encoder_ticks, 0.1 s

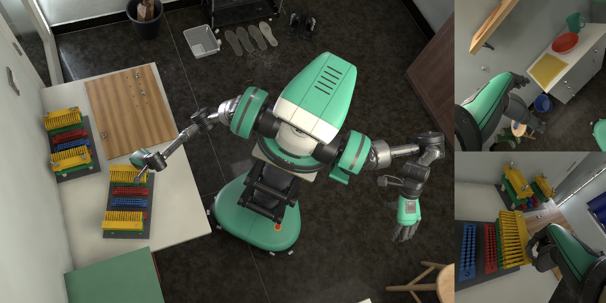R joints -6 34 25 114 -2 -112 79, 319 -549 144, 2 0 -100, -20 -98 0, 0, tips -5 37 119, 19 54 123, 6 44 70, -10 41 62, -22 40 56. L joints 93 129 -34 140 109 -98 44, 200 401 482, 1 0 -100, -87 -50 0, 96, tips 15 12 123, 21 -106 124, 4 -106 125, -13 -107 122, -28 -104 102. Torso joints 334. Base. Camera 783 -35 1766, -40 -12 -91, -43 90 7
1984,2432,2332,3347,2026,769,2949,0,-5,37,119,19,54,123,6,44,70,-10,41,62,-22,40,56,3103,3520,1661,3636,3284,938,2552,96,15,12,123,21,-106,124,4,-106,125,-13,-107,122,-28,-104,102,334,0,0,2048

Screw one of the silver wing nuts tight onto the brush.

1987,2431,2329,3344,2018,749,2958,6,16,32,124,15,62,125,6,44,71,-10,41,63,-21,40,57,3107,3523,1660,3637,3287,937,2549,96,15,12,123,21,-106,124,4,-106,125,-13,-107,122,-28,-104,102,334,0,0,2048
